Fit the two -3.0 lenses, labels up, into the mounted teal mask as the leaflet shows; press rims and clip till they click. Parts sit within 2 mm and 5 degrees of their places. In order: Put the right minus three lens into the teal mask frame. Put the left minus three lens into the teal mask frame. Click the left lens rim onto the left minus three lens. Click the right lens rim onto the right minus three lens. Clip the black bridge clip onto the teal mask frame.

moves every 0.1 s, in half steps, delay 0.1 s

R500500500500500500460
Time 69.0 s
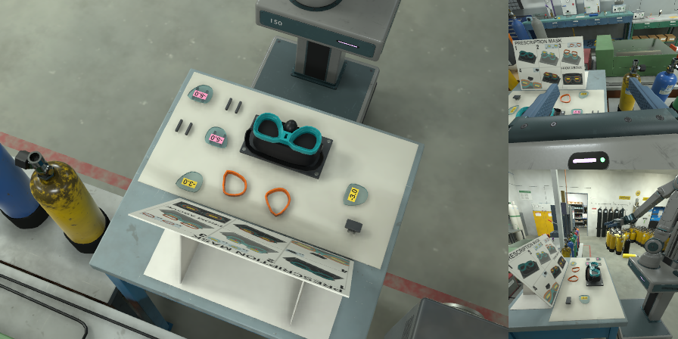C565 R466742467472525407404500529110e550674536

R499508490504500499460
R500522475511502496477
R496544446523504492500
R495564417534504488500
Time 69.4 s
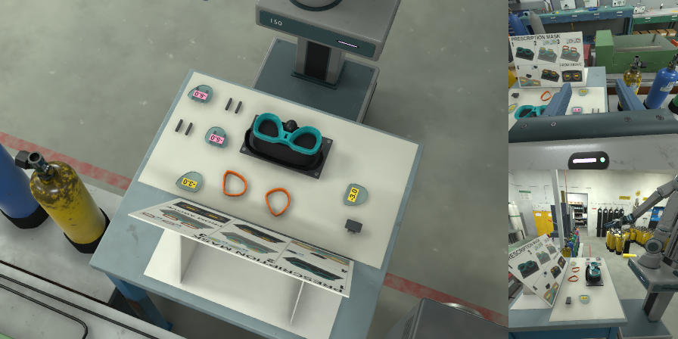C565 R466747461472533410405500530069e548674535

R494578396540504486500
R495580392540506486500
R495578394538506487500
R495578394534506488500
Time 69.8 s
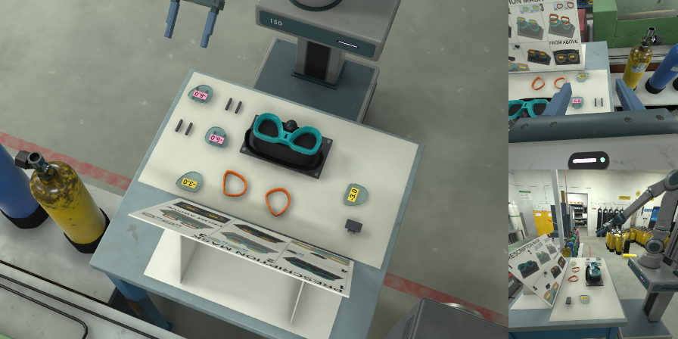C565 R464763440474559424405500533069e535673525

R495578394530506490500
R496576396528506490500
R495576400525506492500
R494578403521506493500
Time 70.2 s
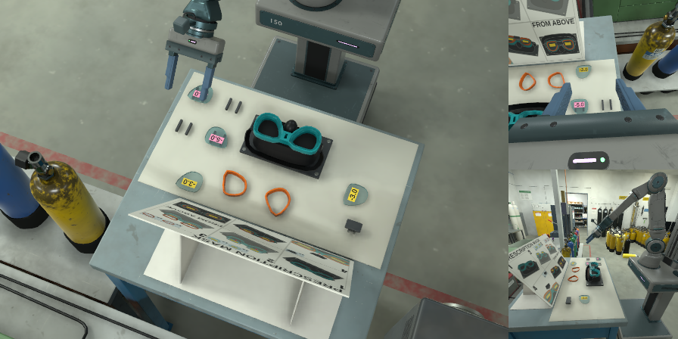C565 R464777421476574437407500536069e523676512

R495582405519506494500
R495588406517506494500
R497596412513506495500
R496604421511506494500
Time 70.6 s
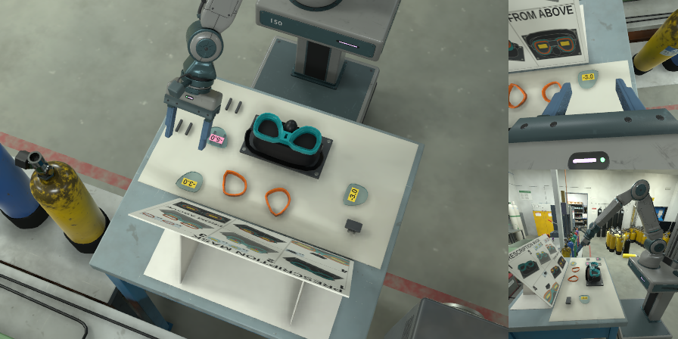C565 R462795401477582448408500540069e517686486

R497592442508506497500
R497568465504504499500
R497536484
hold
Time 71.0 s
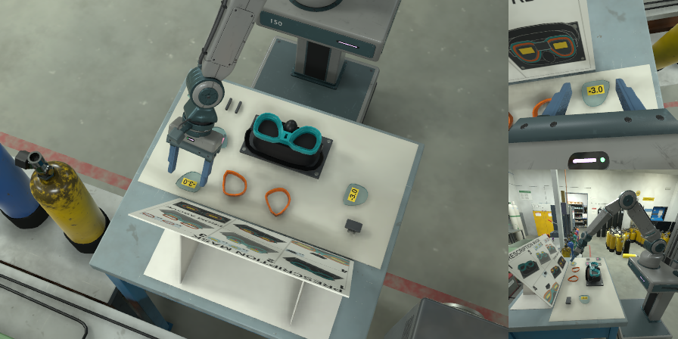C565 R462812390478585453410500543069e514700467

hold
hold
R500502500
R497510499
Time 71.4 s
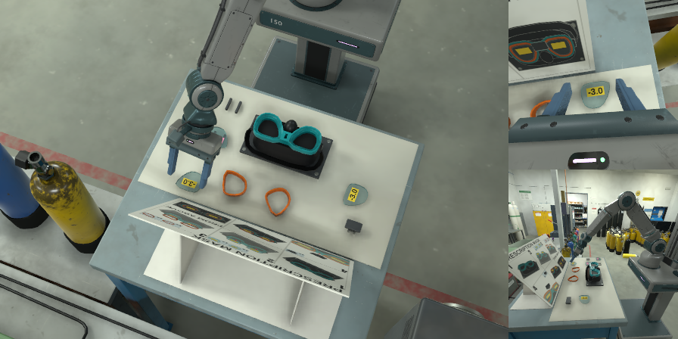C565 R462812390478585452410500543069e513700467

R496518495502500499500
R496526495
R496530495
R497530499
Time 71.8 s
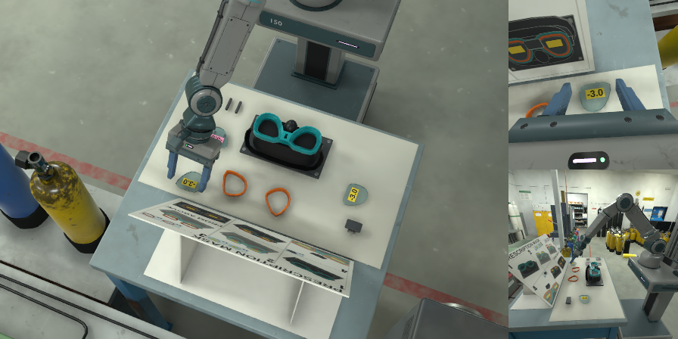C565 R461816389478586453410500543069e512702465

R498524501
R500516500
R500508500
hold
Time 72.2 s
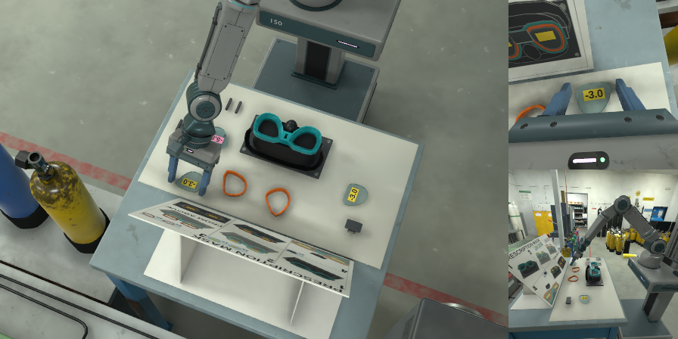C565 R461821389478586453410500543069e508705464

R500500500
R500500500500498500483
hold
R500500500500500500500
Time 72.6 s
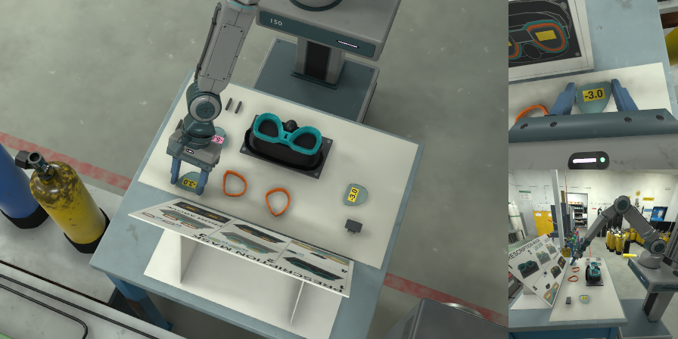C565 R461821389478586453409500542056e507705465

R500500500
R500500500500500500496
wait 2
R500492500
R505478502
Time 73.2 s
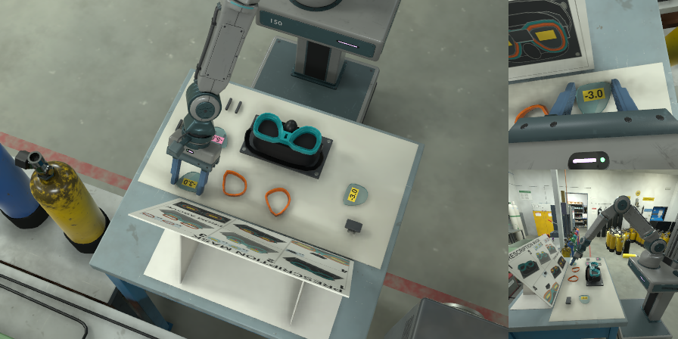C565 R461821389478586453409500542056e508705465

R524444509494500502500
R550414517489502504500
R573410528487502506500
R594428533487500506500
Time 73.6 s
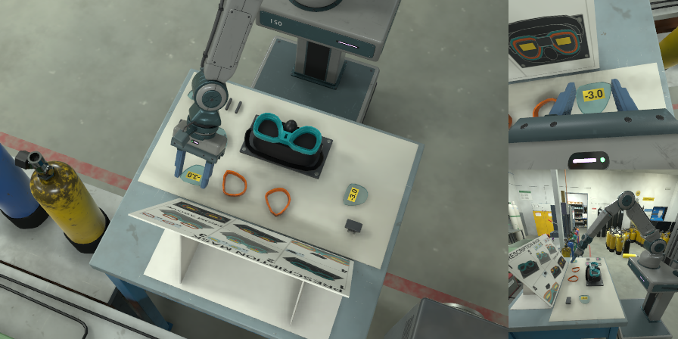C565 R466810391477583450410500543056e512698471

R605448536487500506500e500448587
R609456539485502505500e506458574
R615466539487502505500e525466555
R619474537489500506500e541470541
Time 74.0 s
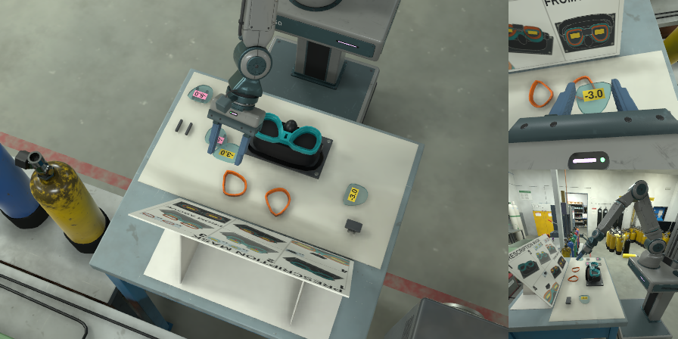C565 R487798398472577442410500543056e515686488

R617484540491500505500
R617490540492500503500
R619498539496502501500
R614504537498502501500
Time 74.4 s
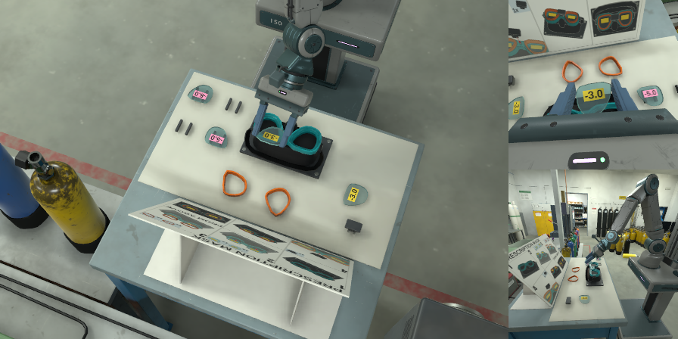C565 R514793408469571436410500544056e527680495

R586510530
R553512518
R524510509
hold
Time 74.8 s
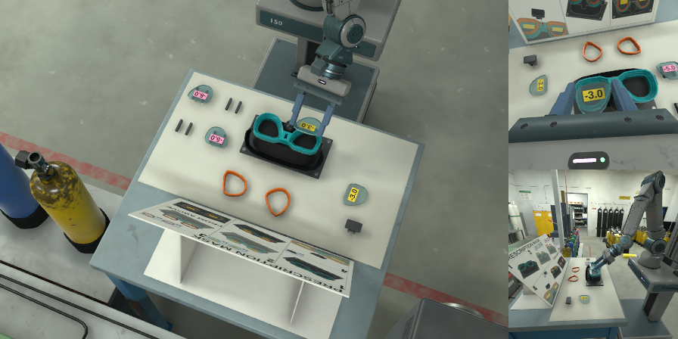C565 R530795413468570436410500544056e531680494

hold
hold
hold
hold
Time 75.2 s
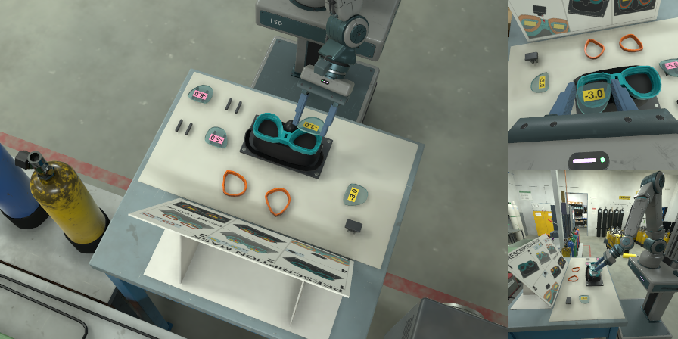C565 R530796413469570436410500544056e531680494

R492508488
R485516475
R485520474
R489518480498498501500
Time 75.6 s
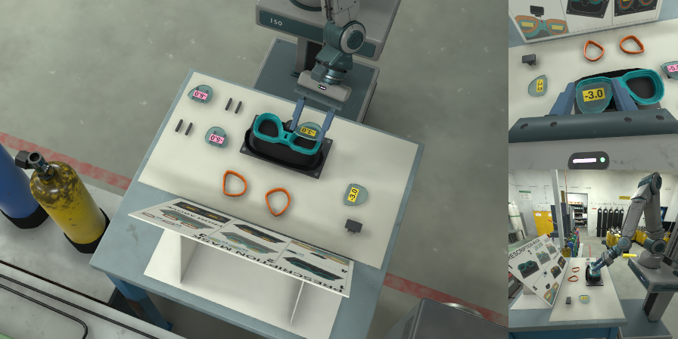C565 R528798409469571437410500544056e528682490

R495516491
R497516497
R500512500
R501508502500500500510
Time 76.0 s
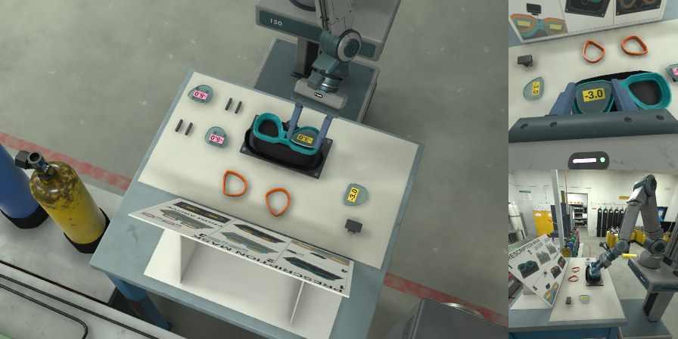C565 R527801408469570436410500544056e526684486

R500504500500500500507
R500500500
hold
hold
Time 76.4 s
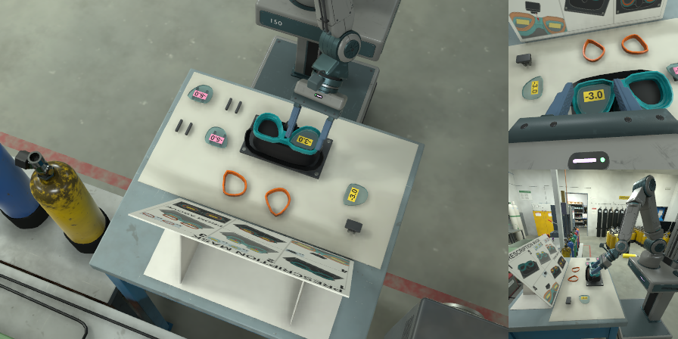C565 R528802408469570436410500544063e526685485

hold
R500492500
R505480496500502500500
R530464477502504499500
R559458456504504499500
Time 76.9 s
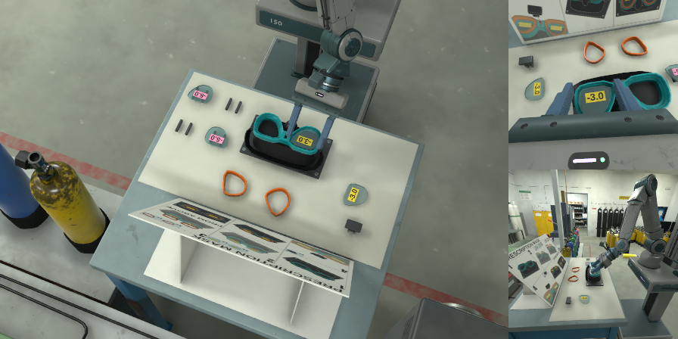C565 R528799408468570436410500545063e527684487

R581470440508506497500
R588494436511508494500
R588524436516510490500
R581546440520510489500
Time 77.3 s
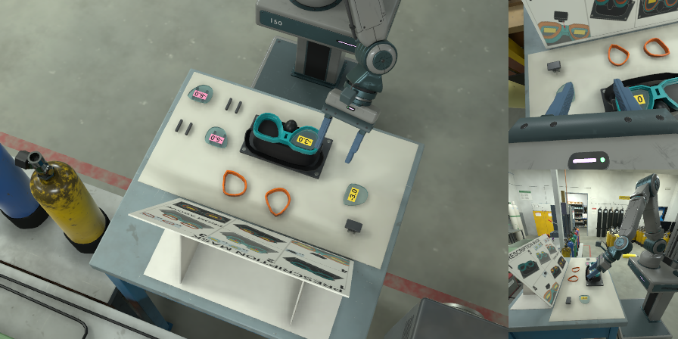C565 R545795395467575442413500549063e533685482

R567570449521510488500
R550584462519508487500
R530574477514504491500
R515550488508502493500
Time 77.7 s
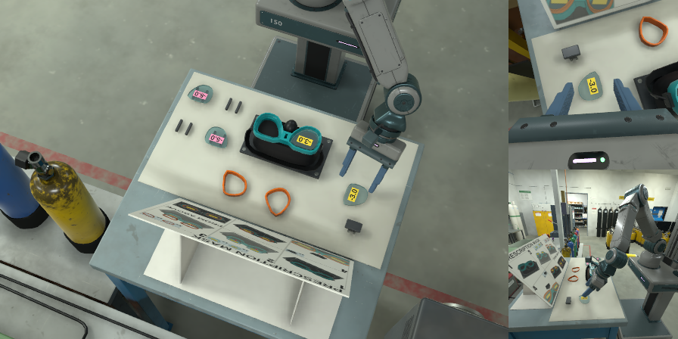C565 R558811385471585457416499555063e535701461

R505524496e492518482
hold
hold
hold
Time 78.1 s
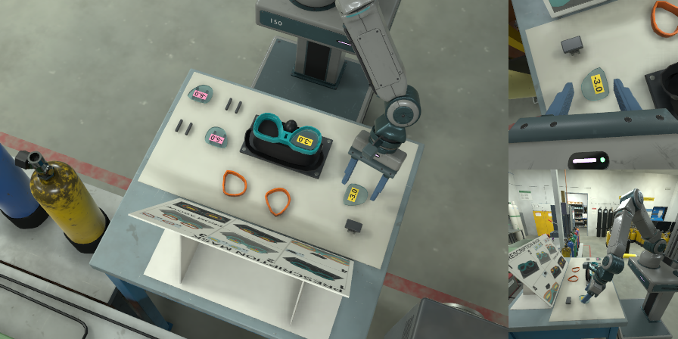C565 R559814385472586458416500555063e535703458

R494512494498498501500
R488526489
R491530492500498500500
R497524497
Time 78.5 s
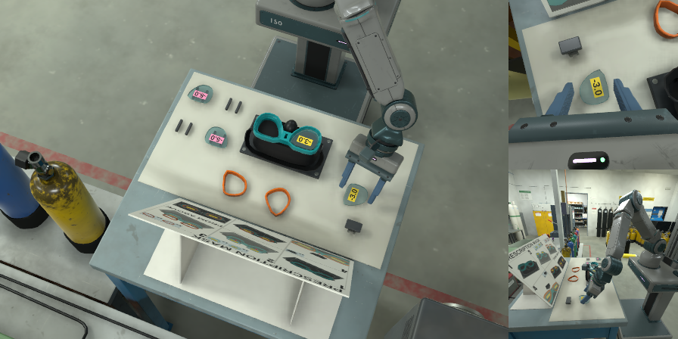C565 R558818383472586457416500554063e534705457

R498516501
R500510500
hold
hold
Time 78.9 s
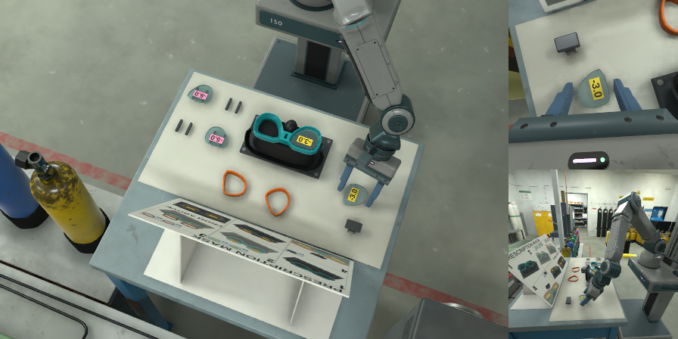C565 R557821383473586457416500554063e535707455

R500500500500500500484
hold
hold
hold
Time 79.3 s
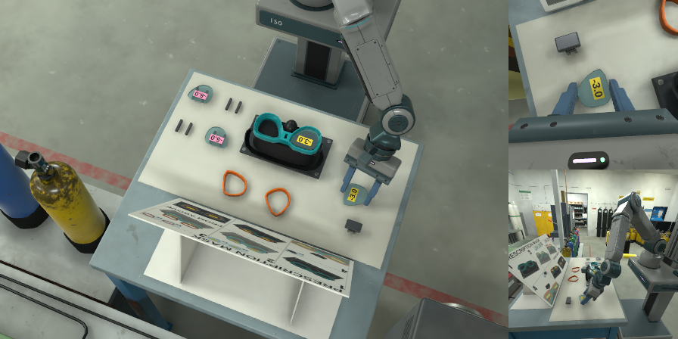C565 R558821383473586457416500554050e535707455

hold
R498500501500500500496
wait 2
R500500500
R500498500
R500490500
R497476503498496501500
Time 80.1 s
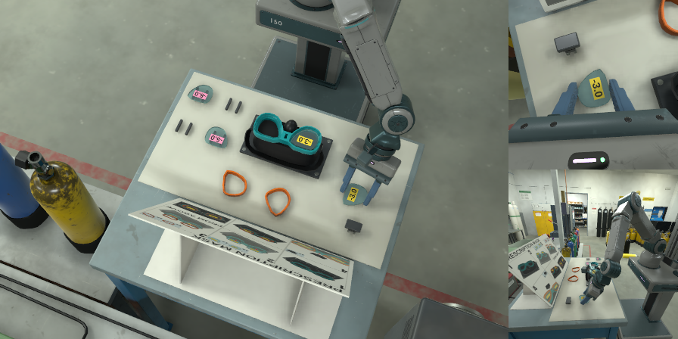C565 R557820383473586457416500554050e535707456

R483438512494476502500
R466404524491456505500
R447398537487442505500
R438418542484436503500
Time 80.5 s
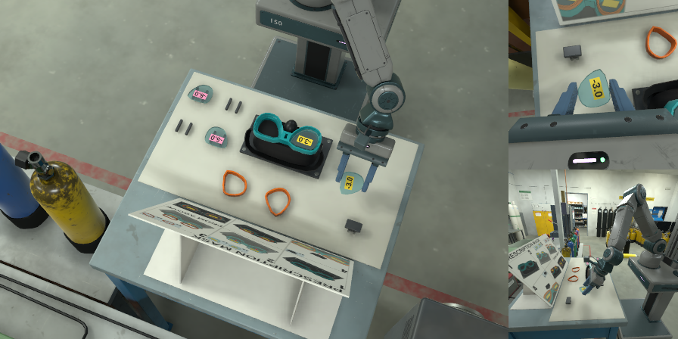C565 R553806387481583448406500535050e531697465

R441444544486438503500
R447462542490446501500
R455478536491456499500
R458486531493462498500
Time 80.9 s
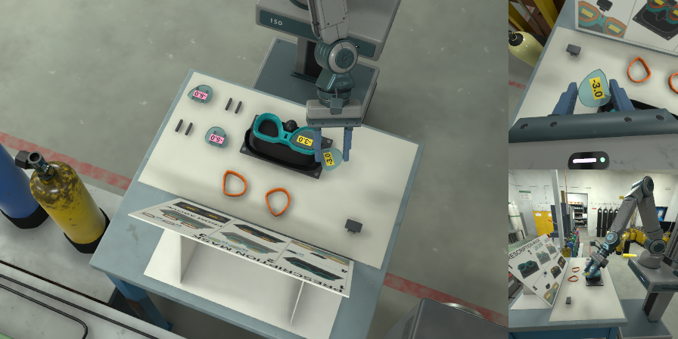C565 R540795396506577437400500490050e518684489

R459486529493462498500
R460486531490460497500
R454486533490458495500
R447486535490454495500
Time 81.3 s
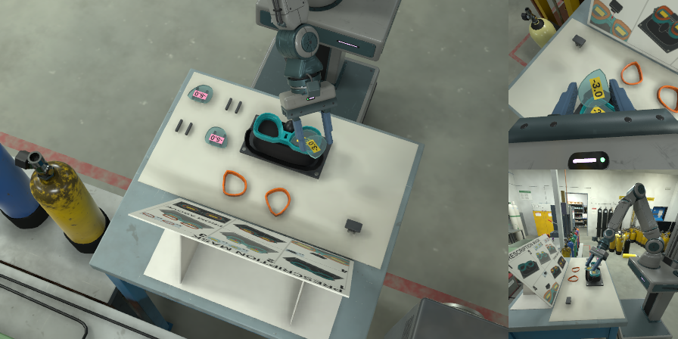C565 R532792403526573437407500462050e495689500

R435490545489444493500
R421496559486436490500
R404506571487434487500
R406518570490440489500e406594564
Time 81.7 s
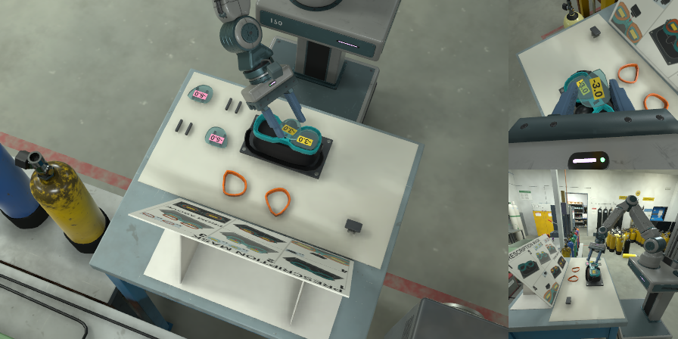C565 R519791413551567446427500431050e476699513

R431526551495458491500e438574534
R459526529498476494500e464546512
R485516512e485520501
hold
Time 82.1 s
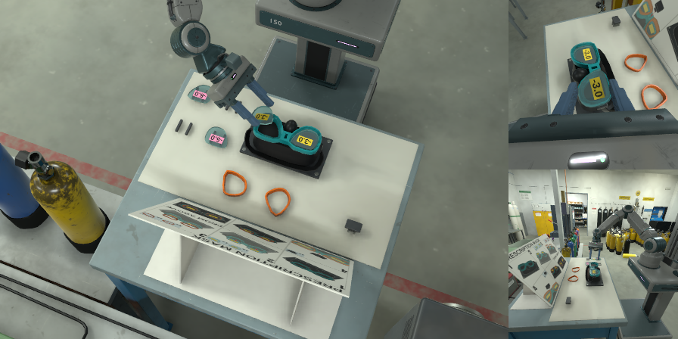C565 R506795422567562459448500414050e461715523

R500502500
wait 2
R502500499
R510508492
R519516487500498500500
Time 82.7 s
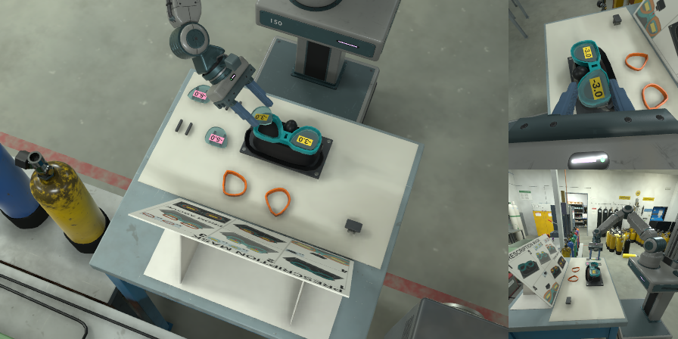C565 R506795422567562459448500414050e461715522

R521520487
R516518490
R509516495
R501516497
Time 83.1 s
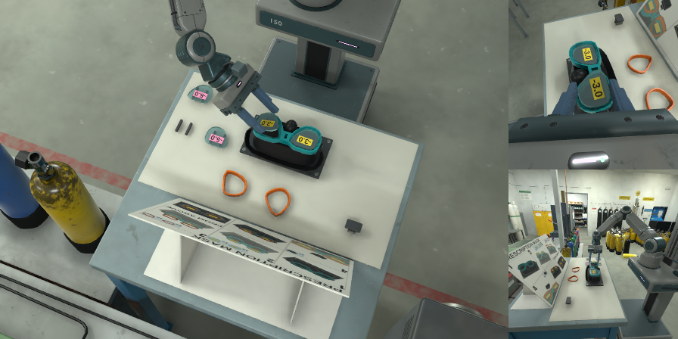C565 R510799420568562460449500414050e460718518

R498512501
R500508500500500500510
R500504500501500502507
hold
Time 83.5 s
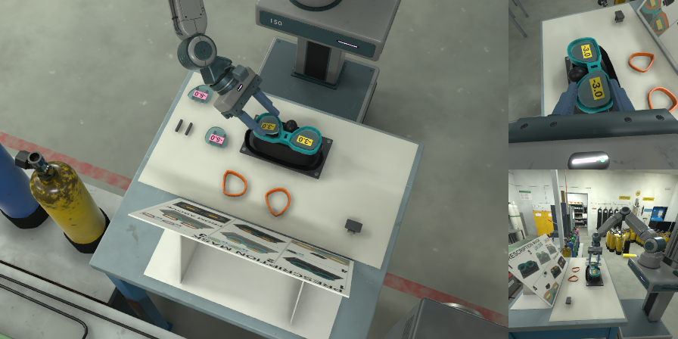C565 R510801420568562460449500414055e459719517

hold
hold
hold
R500490500
R502478493499506498514
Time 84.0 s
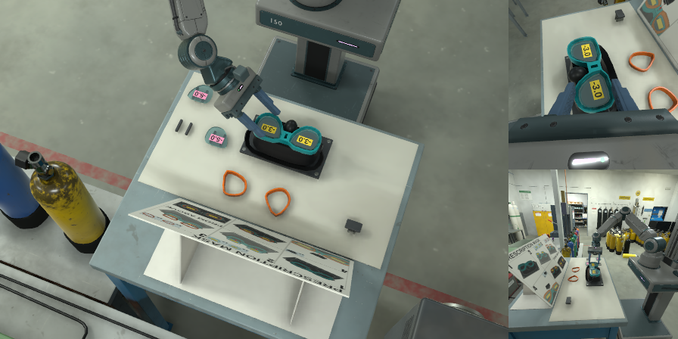C565 R510801420567562460449500414057e460718517

R505468466496528493500
R508470436492552490500
R508482425494566494500
R508496430497572497500
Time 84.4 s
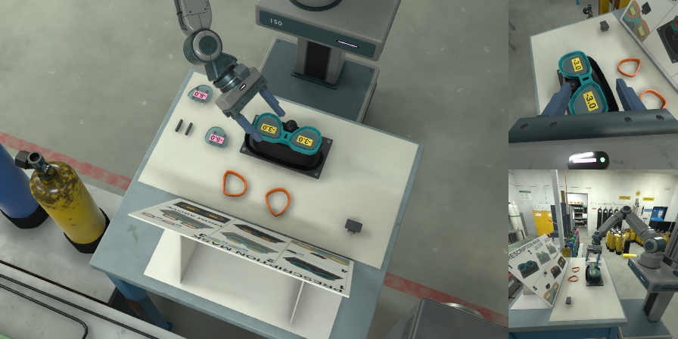C565 R511796411558558442429500429071e461716518

R506504437503572501500
R505510441510572505500
R506516443517570507500e586430399
R505520447523566505500e618420388
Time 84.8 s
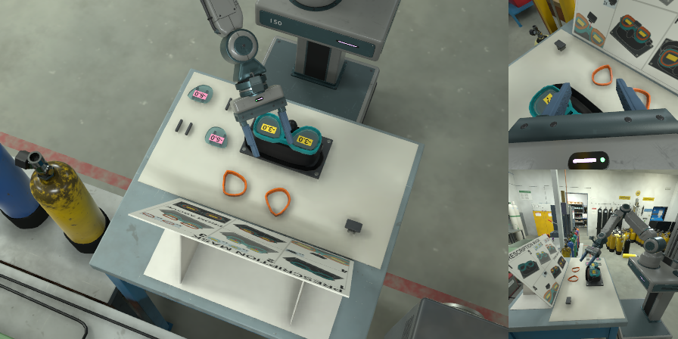C565 R512797398522561424404501472071e470708504

R503520453527562504500e637424389
R502520457530558502500e641440401
R502520461529550498500e623464415
R502522463530546494500e587492428
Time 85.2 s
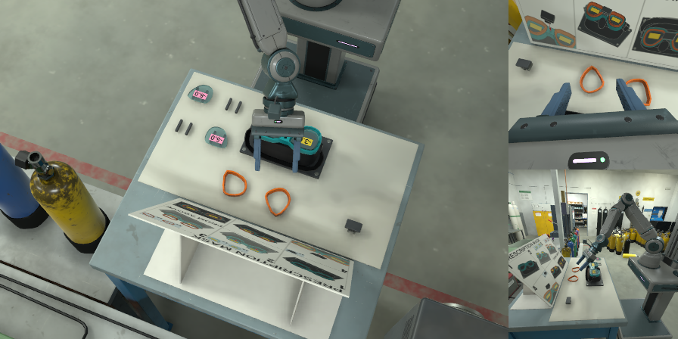C565 R512801389494574433401501510071e490698487

R501532466533546491500e541526429
R502544470536544488500
R504544480530534488500
R504534488520522491500
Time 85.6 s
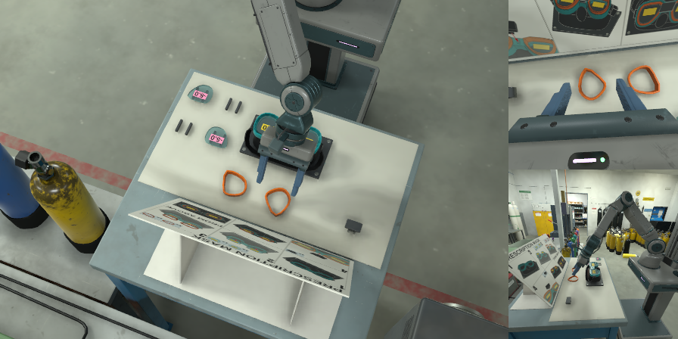C565 R513809381480589459411500545071e500705470

R502518495509512495500
R499506498
hold
R498498501500500500500
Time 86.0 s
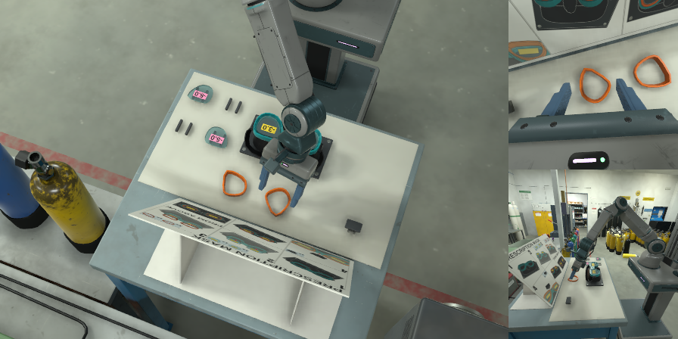C565 R513812380480592466414500551071e499708467

R500500500
R500504500
R494516496500506500500
R490530491502512499500
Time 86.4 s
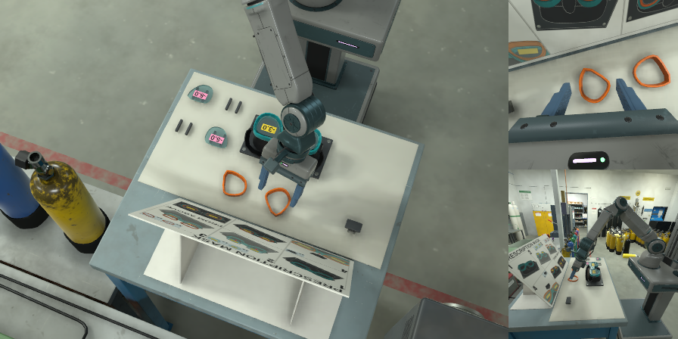C565 R513813380480592466414500552071e499708466

R493532492502510499500
R497524499
R498514501
R500508500
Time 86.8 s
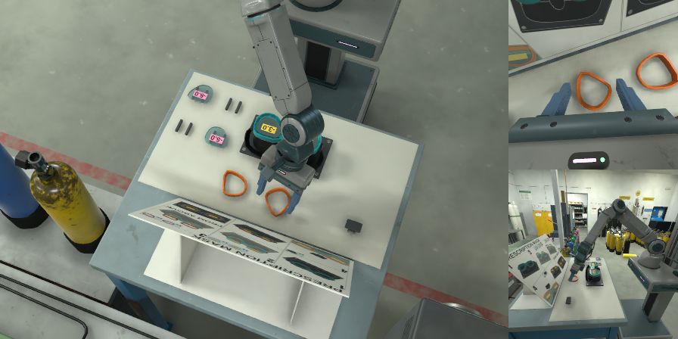C565 R512819379478592468417500556071e499712463

hold
hold
R500500500500500500483
hold
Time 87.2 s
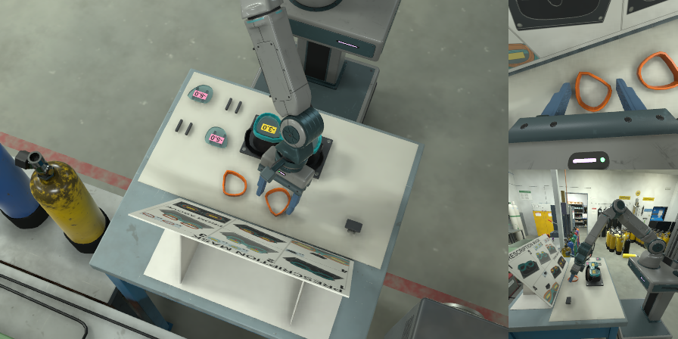C565 R512819379478592468417500556068e500712463

hold
hold
R500500500500500500494
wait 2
R500492500
R501478502500498500500
R499440511500484500500
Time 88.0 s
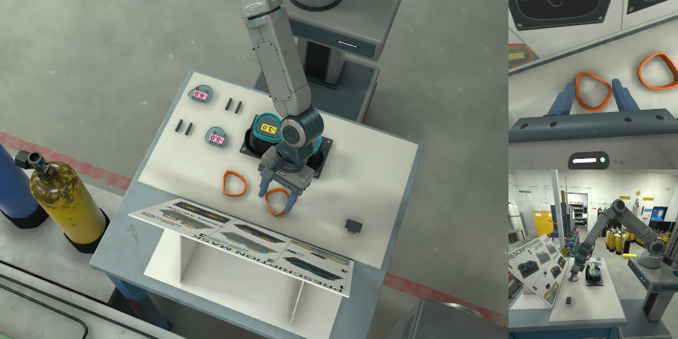C565 R512819379478592468417500556059e500712463

R496408527500468500500
R494400555500452500500
R492414577500442500500
R493436596499438498500e443458623
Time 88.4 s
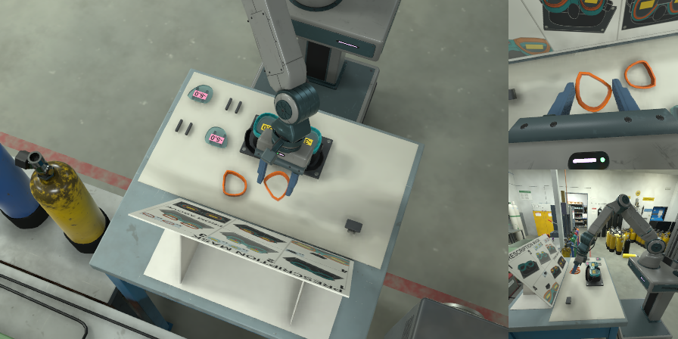C565 R511801387487592463406500533059e494699482

R491458609499436498500e434476628
R488480618500440500500e433494625
R489496616502448499500e438508616
R493508589501464497500e453514584
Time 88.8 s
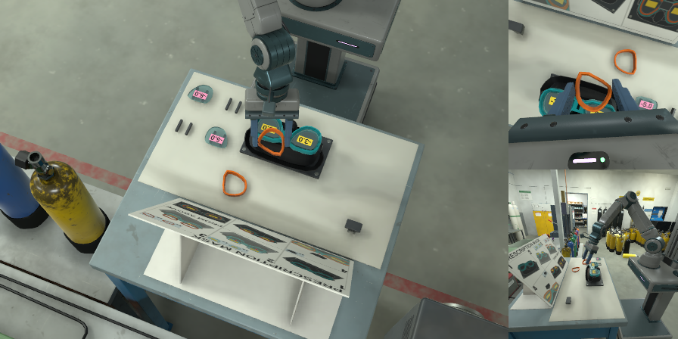C565 R509793410503592461400499490059e482696507

R495514554501478497500
R498512524
R499506509
hold
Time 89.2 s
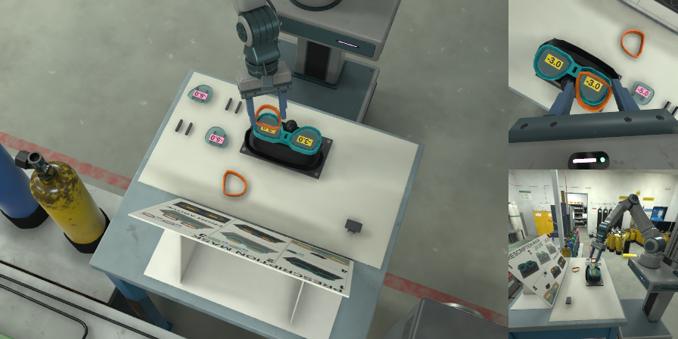C565 R508795420509592462403500477059e478698514

hold
R501506496
R503514490
R502518489
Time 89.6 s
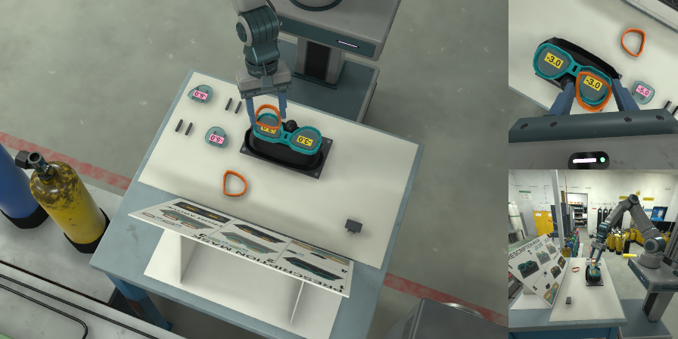C565 R508796419509592462403500477059e478698512

R501518491501500502490
R501518497
R502516499
R500514500
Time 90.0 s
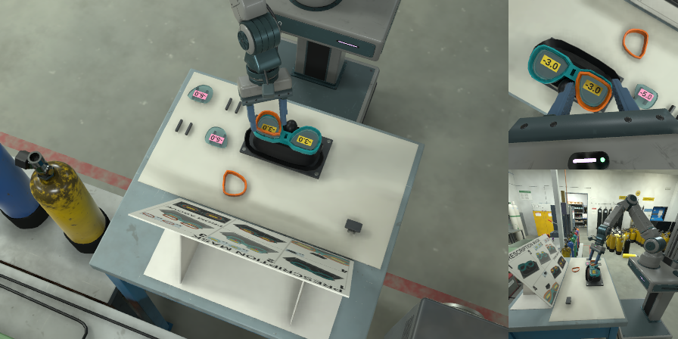C565 R509800418509592463403500477058e478698509

R500512500
R500514500
R501514502
R498518501
